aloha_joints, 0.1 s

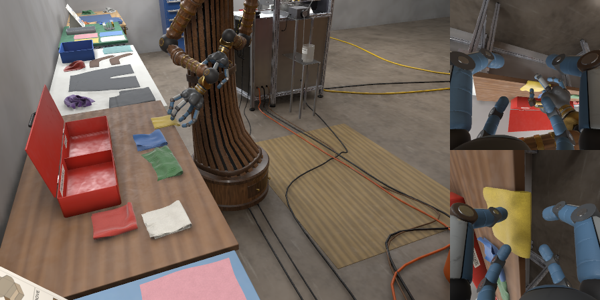R joints -8 -44 28 121 -22 -98 -24, 71 -580 859, -42 -56 -72, 87 -1 -50, 85, tips 0 -52 179, 53 0 179, 0 52 179, -52 0 179. L joints -31 -20 -45 126 4 -80 -76, 56 -262 959, -13 -58 -81, 81 41 -42, 99, tips 0 60 179, 59 0 179, 0 -59 179, -60 0 179. Torso joints 531. Base. Camera 1195 -1753 1599, -50 70 -51, 83 56 -3
[-0.550, -0.342, -0.783, 2.193, 0.078, -1.394, -1.329, 0.51, 0.000, 0.060, 0.179, 0.059, 0.000, 0.179, 0.000, -0.059, 0.179, -0.060, 0.000, 0.179, -0.142, -0.761, 0.482, 2.119, -0.392, -1.717, -0.420, 0.44, 0.000, -0.052, 0.179, 0.053, 0.000, 0.179, 0.000, 0.052, 0.179, -0.052, 0.000, 0.179, 0.531, 0.000, 0.000, 0.000]

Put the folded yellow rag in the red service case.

[-0.550, -0.343, -0.782, 2.193, 0.078, -1.394, -1.330, 0.51, 0.000, 0.060, 0.179, 0.060, 0.000, 0.179, 0.000, -0.060, 0.179, -0.060, 0.000, 0.179, -0.142, -0.773, 0.505, 2.096, -0.387, -1.682, -0.422, 0.44, 0.000, -0.052, 0.179, 0.052, 0.000, 0.179, 0.000, 0.052, 0.179, -0.052, 0.000, 0.179, 0.531, 0.000, 0.000, 0.000]
